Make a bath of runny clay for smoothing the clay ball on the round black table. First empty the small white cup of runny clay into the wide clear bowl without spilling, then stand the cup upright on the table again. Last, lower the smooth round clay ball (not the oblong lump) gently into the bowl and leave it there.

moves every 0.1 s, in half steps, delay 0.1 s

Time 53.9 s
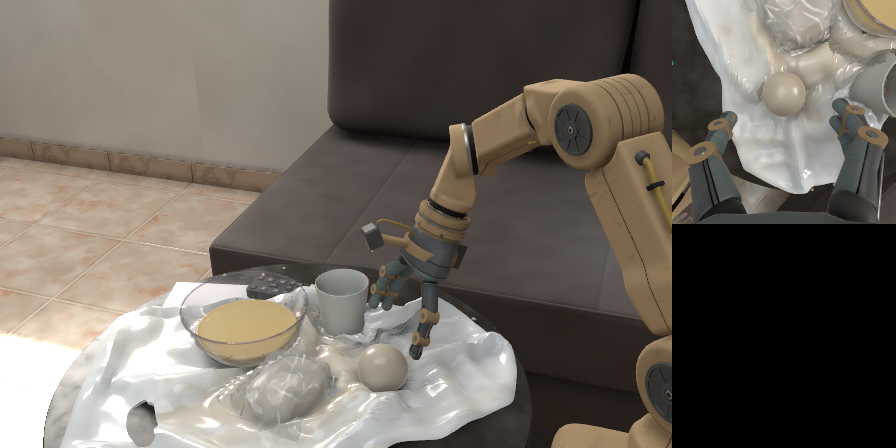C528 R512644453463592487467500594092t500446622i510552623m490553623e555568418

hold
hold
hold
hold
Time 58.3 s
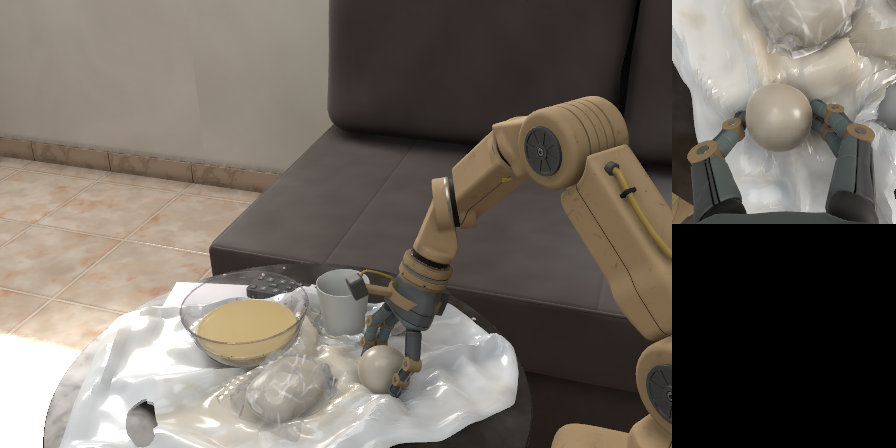C528 R507660451463592487468500595057t500459622i510530623m490531623e549575422

hold
hold
Ri500494499
hold
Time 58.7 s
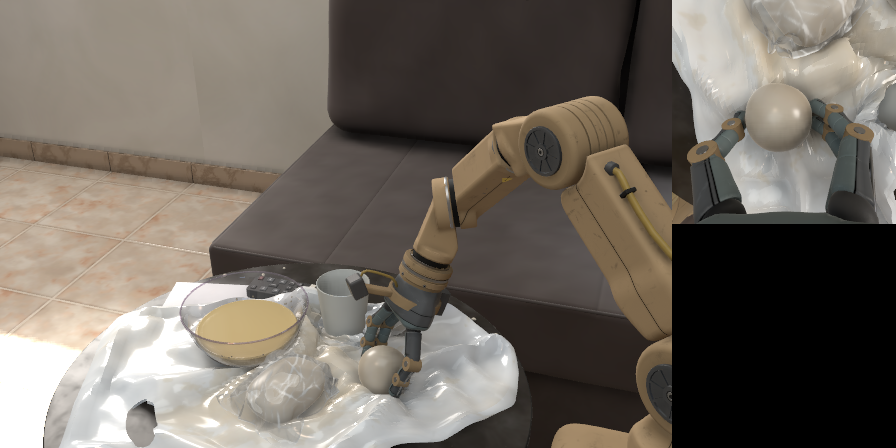C528 R507660451463592487468500595057t500459622i510530624m490531623e549575422

Ri500498500
Rt500505500i500497499m500497499
Rt500509500i500494499m500494499
Rt500511500i500492499m500493499
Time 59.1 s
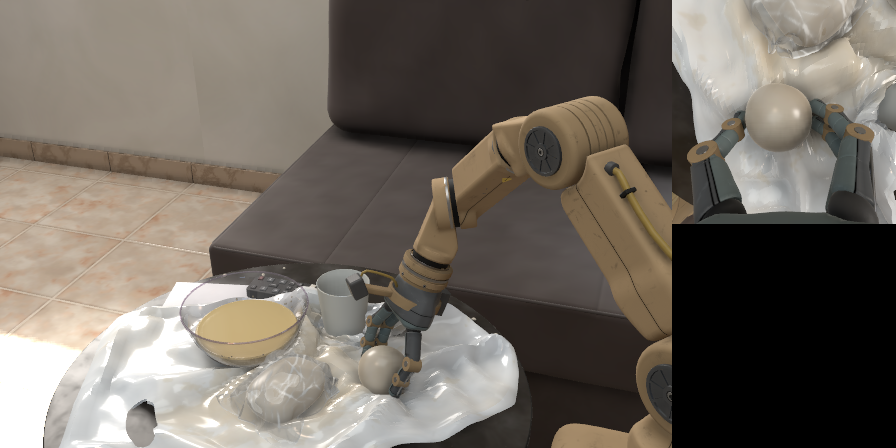C528 R507660451463592487468500595056t500460622i510530623m490530623e549575422

hold
hold
hold
hold
